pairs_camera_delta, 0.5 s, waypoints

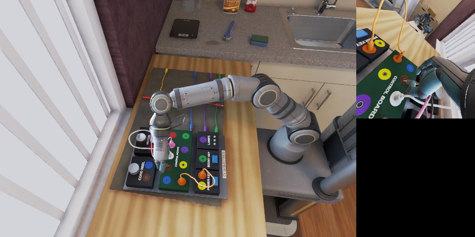R -43 152 706, 9 63 77, -21 77 -60, 11, tips 14 23 90, 14 56 91, 5 36 63. Base. Camera 1623, -1 -61 -79

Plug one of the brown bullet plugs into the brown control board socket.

position x=-9 y=+0 z=+2 rotation rx=+0.5 ry=-11.5 rz=-11.2 grip=+1 thumb thumb_x=+0 thumb_y=-1 thumb_z=+1 index index_x=-1 index_y=+0 index_z=+0 middle middle_x=+0 middle_y=+0 middle_z=+1
